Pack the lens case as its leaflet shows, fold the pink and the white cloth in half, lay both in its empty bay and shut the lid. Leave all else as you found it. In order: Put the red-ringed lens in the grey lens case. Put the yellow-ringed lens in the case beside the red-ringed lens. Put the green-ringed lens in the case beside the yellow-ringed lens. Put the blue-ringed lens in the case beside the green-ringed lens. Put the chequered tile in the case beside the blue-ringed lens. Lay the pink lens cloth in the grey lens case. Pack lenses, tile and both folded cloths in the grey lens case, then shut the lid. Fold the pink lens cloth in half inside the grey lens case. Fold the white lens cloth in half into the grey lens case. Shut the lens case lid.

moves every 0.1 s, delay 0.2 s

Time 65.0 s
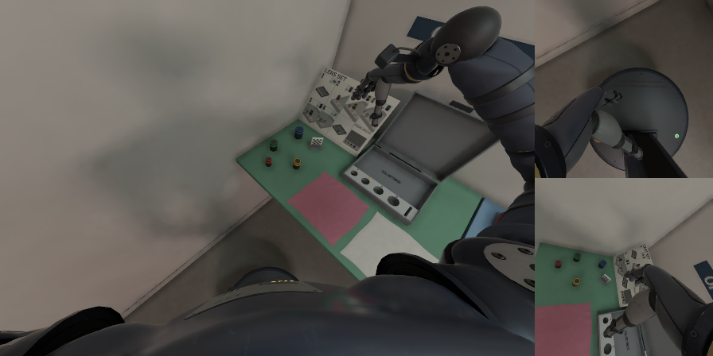C557 R566576360500600500483500599096t515488623i521606624m504606625r487607622l472604602e625563288 L474747240568566469537432436096t515512623i521394624m504394625r487393622l472395602e442627205 E491557

L486487532505505501500
L482483539507506502500
L479477546508507502500
L477471551508508503500
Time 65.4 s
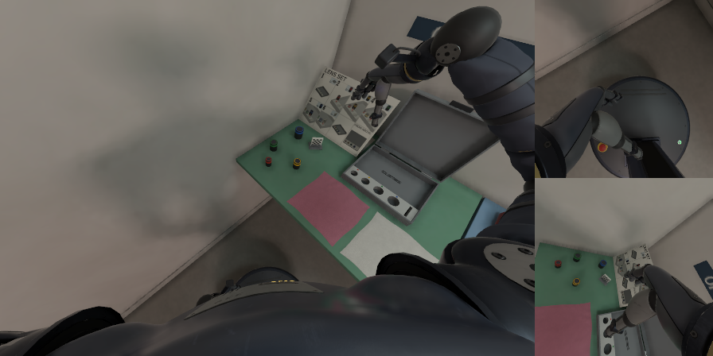C557 R566576360500600500483500599096t515488623i521606624m504606625r487607622l472604602e625563288 L469743250566569470534437430096t515512623i521394624m504394625r487393622l472395602e438628205 E491557

L475465554509509505500e478499505
L473459555510509506500e475498505
L473452555511510507500e475496506
L473446554511510509500e476495507
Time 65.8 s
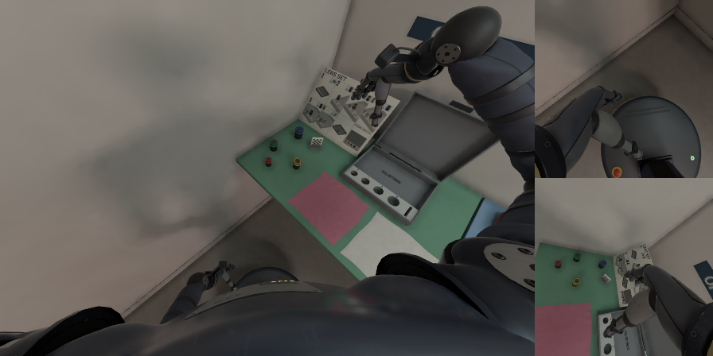C557 R566576360500600500483500599096t515488623i521606624m504606625r487607622l472604602e625563288 L456728275556578472528451418096t515512623i521394624m504394625r487393622l472395602e429627207 E491557

L474441550511509511500e475495507
L476437546511508511500e474494507
L478433542511508512500e475493507
L480431536512507513500e475492507
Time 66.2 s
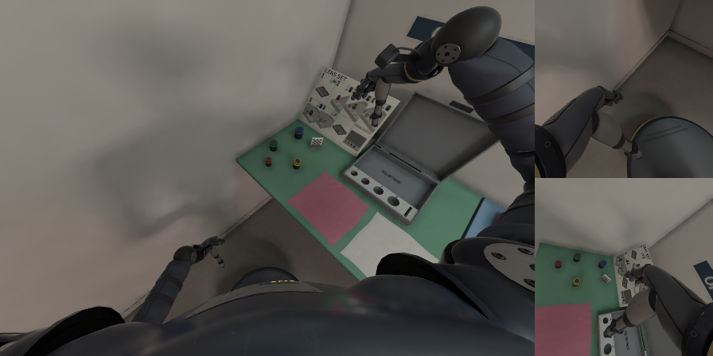C557 R566576360500600500483500599096t515488623i521606624m504606625r487607622l472604602e625563288 L444704297539590479522469408096t515512623i521394624m504394625r487393622l472395602e418625210 E491557

L482430530512505513500e476492507
L485431524511504512500e477491507
L488433518511503512500e479491507
L490437513511502511500e481491506
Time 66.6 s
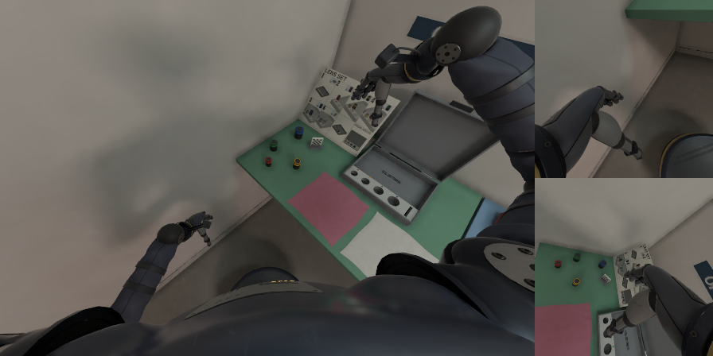C557 R566576360500600500483500599096t515488623i521606624m504606625r487607622l472604602e625563288 L436678309522597491519487403096t515512623i521394624m504394625r487393622l472395602e408621212 E491557

L493442508510501510500e483491505
L494449504509501508500e485492505
L496456502509501507500e487493504
L497464501507500506500e489494504
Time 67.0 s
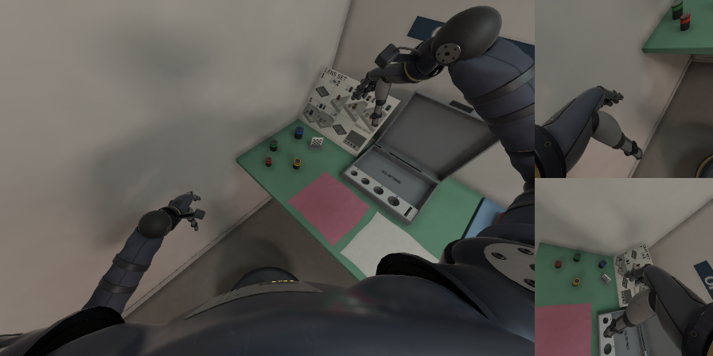C557 R566576360500600500483500599096t515488623i521606624m504606625r487607622l472604602e625563288 L432652315506600506518505402096t515512623i521394624m504394625r487393622l472395602e401618214 E491557

L498472500505500504500e492495503
L499481499504500503500e495496502
L500489499
hold
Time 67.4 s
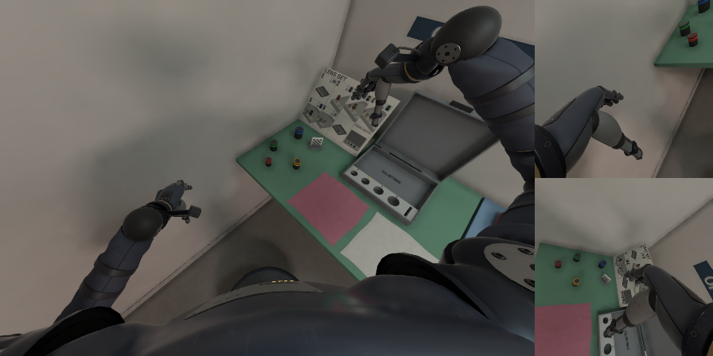C557 R566576360500600500483500599096t515488623i521606624m504606625r487607622l472604602e625563288 L430636315497599517516517403096t515512623i521394624m504394625r487393622l472395602e397615215 E491557

hold
hold
R499500499
R496501499499500503500
R490504498498501507500
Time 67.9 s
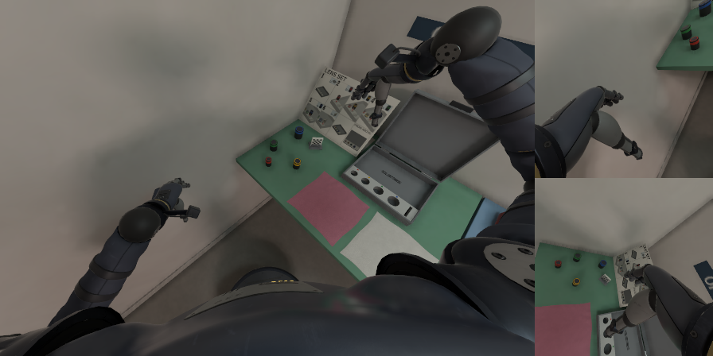C557 R566576360500600500483500599096t515488623i521606624m504606625r487607622l472604602e625563288 L430635315497599517516517403096t515512623i521394624m504394625r487393622l472395602e397615216 E491557

R484506496496502511500
R478507494494502516500
R472507492492504521500
R467507490490505525500
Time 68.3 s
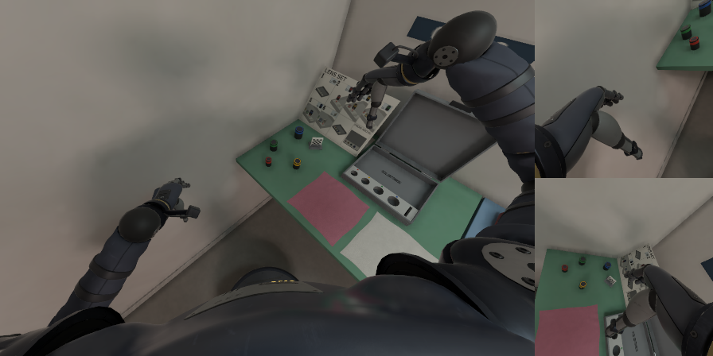C557 R561578358488599496485502599096t515488623i521606624m504606625r487607622l472604602e625565288 L430635315497599517516517403096t515512623i521394624m504394625r487393622l472395602e397615216 E491557

R463505487487507529500
R461501485483509533500
R460496484478511536500e500511494
R461490485473513539500e500511493
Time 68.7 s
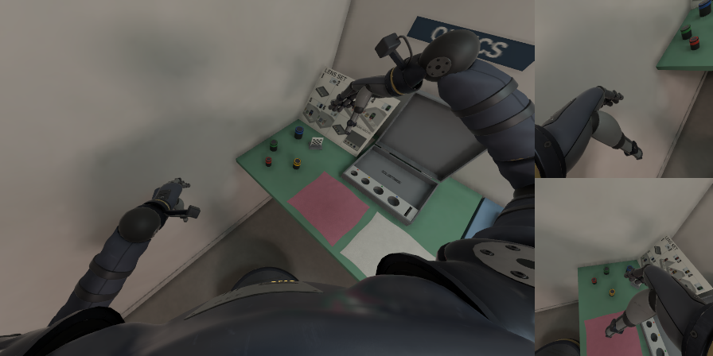C557 R545580353451585482490515598096t515488623i521606624m504606625r487607622l472604602e625569286 L430635315497599517516517403096t515512623i521394624m504394625r487393622l472395602e397615216 E491557

R465484487469515541500e500512491
R472479491464516543500e500514489
R480476496458517544500e500516488
R489475503453518545500e501515486
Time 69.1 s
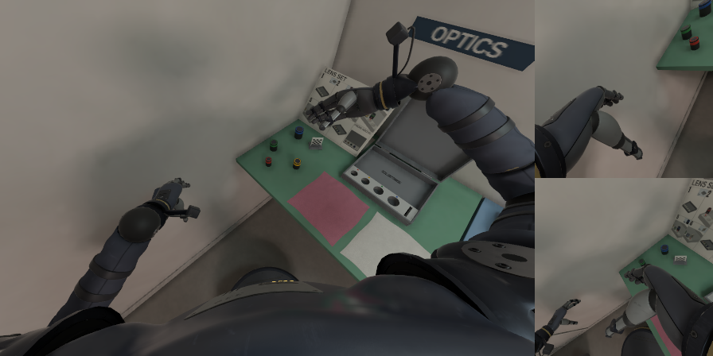C557 R527573346410533471491550586096t515488623i521606624m504606625r487607622l472604602e625575283 L430635315497599517516517403096t515512623i521394624m504394625r487393622l472395602e397615216 E491557

R499477511449519545500e501514484
R510482519446519545500
R520490525443518546500
R529501529442517547500
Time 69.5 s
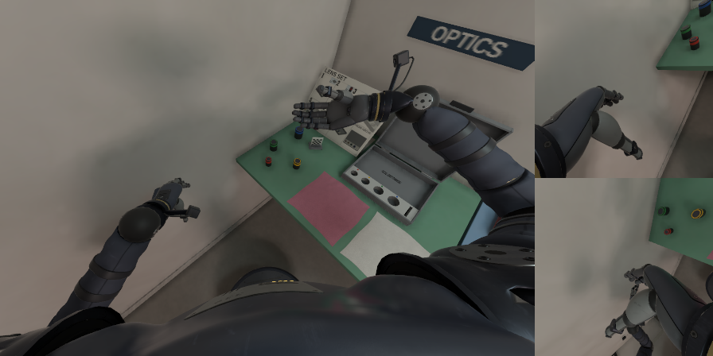C557 R525559351413452510457584534096t515488623i521606624m504606625r487607622l472604602e625581276 L430635315497599517516517403096t515512623i521394624m504394625r487393622l472395602e397615216 E491557

R536514530441517547500
R540528529441517547500
R542539525442517547500
R542549518445517547500
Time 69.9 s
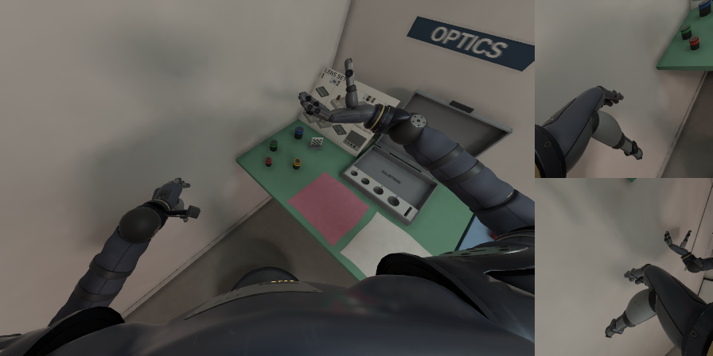C557 R539561365457443570416554492096t515488623i521606624m504606625r487607622l472604602e626585268 L430635315497599517516517403096t515512623i521394624m504394625r487393622l472395602e397615216 E491557

R540556510447518546500
R537561502450519544500
R533562494454519541500
R529561486457520539500e501502480
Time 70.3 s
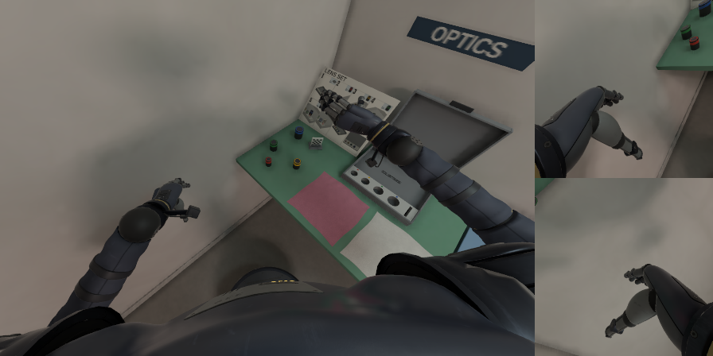C557 R560589373503514599403475507096t515488623i521606624m504606625r487607622l472604602e627588258 L430635315497599517516517403096t515512623i521394624m504394625r487393622l472395602e397615216 E491557

R525557481461520535500e502499482
R520551477465520531500e501499484
R516546476469519528500e501499485
R512539475473518524500
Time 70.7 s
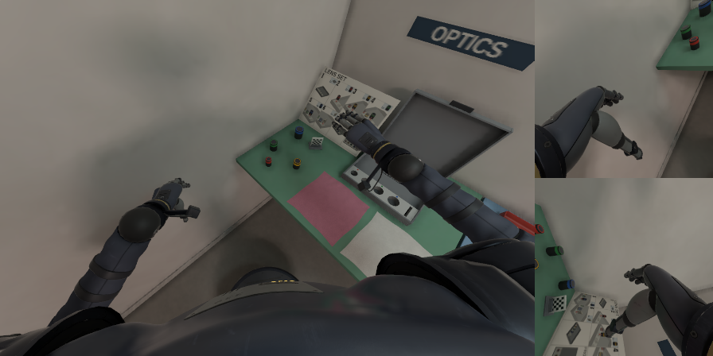C557 R570613366507565576430449550096t515488623i521606624m504606625r487607622l472604602e627588250 L430635315497599517516517403096t515512623i521394624m504394625r487393622l472395602e397615216 E491557

R510533477477516519500
R507525480481513515500
R505519483485510511500e502495495
R503513488490507508500
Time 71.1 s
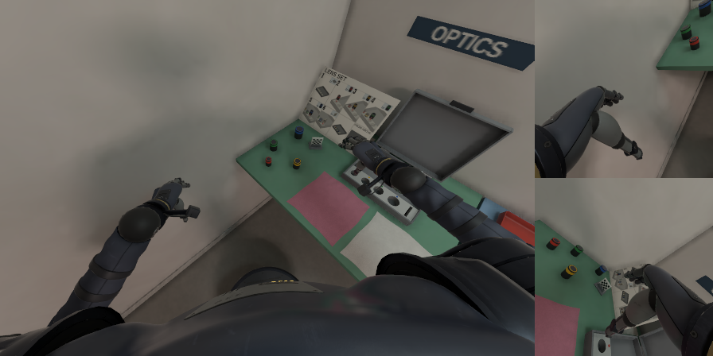C557 R575631354495591542466459585096t515488623i521606624m504606625r487607622l472604602e627588245 L430635315497599517516517403096t515512623i521394624m504394625r487393622l472395602e397615216 E491557

R502507493494504504500
hold
R500500500
hold
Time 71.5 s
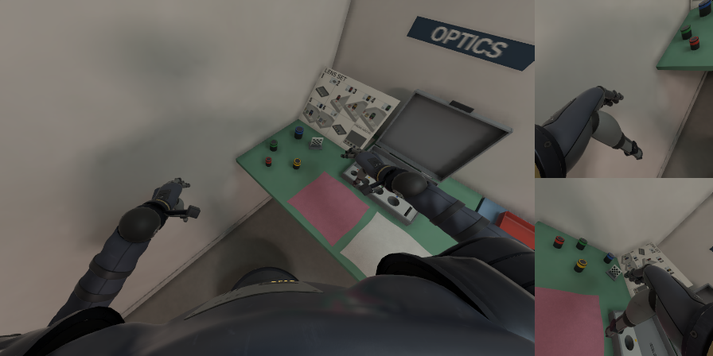C557 R576635350491594533475466591096t515488623i521606624m504606625r487607622l472604602e628587244 L430635315497599517516517403096t515512623i521394624m504394625r487393622l472395602e397615216 E491557

hold
hold
B500500495
B500500486
B501500475
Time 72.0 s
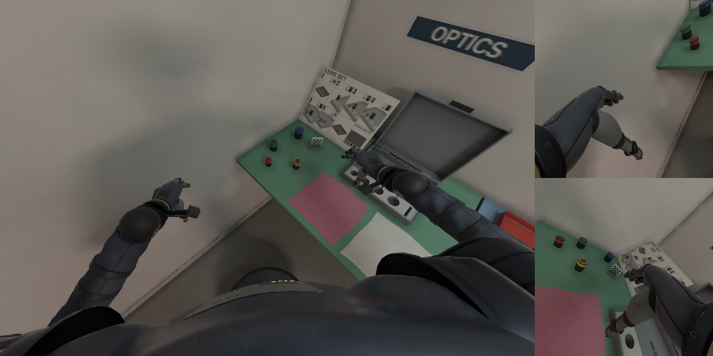C557 R576635350491594533474466591096t515488623i521606624m504606625r487607622l472604602e628587245 L430635315497599517516517403096t515512623i521394624m504394625r487393622l472395602e397615215 E491557

R501500499 B501500466
B502500457
R501500500 L501500500 B502500449
R501500500 B502500441
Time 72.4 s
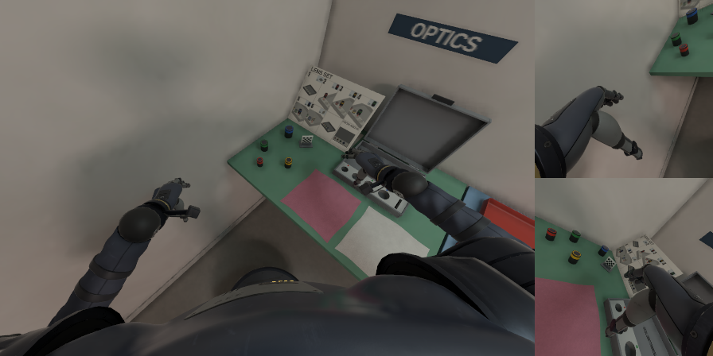C557 R576635350491594533474466590096t515488623i521606624m504606625r487607622l472604602e628587244 L430635315497599517516517403096t515512623i521394624m504394625r487393622l472395602e397615216 E491557

B502500434
R501500499 B503500428
B503500424
R500500499500501500500 L501500501 B503500421
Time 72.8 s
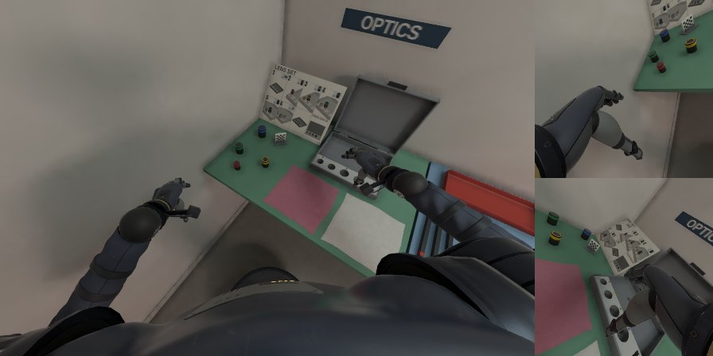C557 R577635350491594533474466590096t515488623i521606624m504606625r487607622l472604602e628587244 L430635315497599517516517403096t515512623i521394624m504394625r487393622l472395602e397615216 E491557

R500500499 B502500418
B503500417
B503500418
B503500419
